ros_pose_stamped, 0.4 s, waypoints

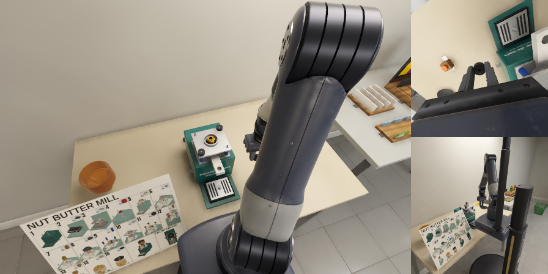R 344 -173 195, 0 0 -100, 14 99 0, 25. Base. Head -17 53. Camera 12 131 850, 58 -18 -79, -30 -96 0
pose: {position: {x: 0.3438, y: -0.1732, z: 0.1946}, orientation: {x: 0.073, y: 0.997, z: -0.002, w: 0.000}}
gripper: {position: 0.0250}
base: {forward: 0.0000, left: 0.0000, turn_left: 0.000}
head: {pan: -0.301, tilt: 0.919}

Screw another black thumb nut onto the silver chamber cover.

pose: {position: {x: 0.3926, y: -0.1066, z: 0.2541}, orientation: {x: -0.078, y: 0.997, z: 0.003, w: 0.001}}
gripper: {position: 0.0201}
